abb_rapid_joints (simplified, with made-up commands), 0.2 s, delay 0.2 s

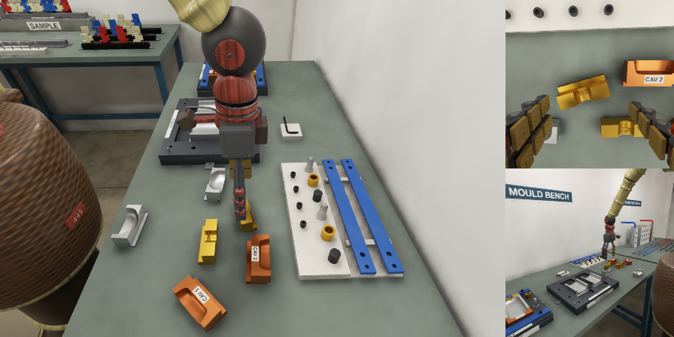R joints -2 19 34 94 1 33 -6, 571 24 96, -1 1 -100, 12 -99 -1, 98. Torso joints 315. Camera 629 -334 481, -7 74 -67, 100 9 -1
MoveAbsJ [-2.2,18.9,34.1,93.8,0.9,33.2,-5.7], v10, fine, tool0;
g_MoveTo 97.5;
Set_torso [315.1];

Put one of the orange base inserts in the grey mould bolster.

MoveAbsJ [6.1,24.6,32.4,87.4,-0.3,35.4,-13.0], v300, fine, tool0;
